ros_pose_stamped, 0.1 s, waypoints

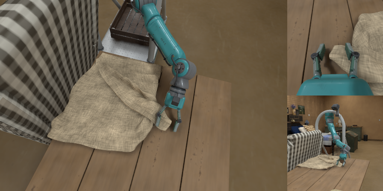R 1089 481 838, 82 -3 -58, -3 -100 0, 60. Camera 1294 415 1463, -44 -9 -89, -27 96 4
pose: {position: {x: 1.0894, y: 0.4810, z: 0.8383}, orientation: {x: 0.888, y: -0.015, z: 0.459, w: 0.009}}
gripper: {position: 0.0602}

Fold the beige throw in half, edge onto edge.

pose: {position: {x: 1.0885, y: 0.4810, z: 0.8305}, orientation: {x: 0.889, y: -0.015, z: 0.458, w: 0.008}}
gripper: {position: 0.0601}
